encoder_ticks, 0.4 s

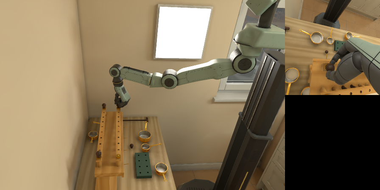R joints 8 60 38 3 -108 -166, 775 -109 350, 42 -16 -90, -84 32 -45, 9, tips 19 36 148, 22 76 150, 8 52 81, -13 49 72. Torso joints 833. Base. Camera 571 1096 1147, 3 -86 -51, -100 -7 5
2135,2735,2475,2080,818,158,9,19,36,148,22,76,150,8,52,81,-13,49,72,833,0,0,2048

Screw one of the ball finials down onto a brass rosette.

2140,2770,2400,2130,882,463,0,23,68,136,27,42,135,8,53,77,-13,50,68,833,0,0,2048
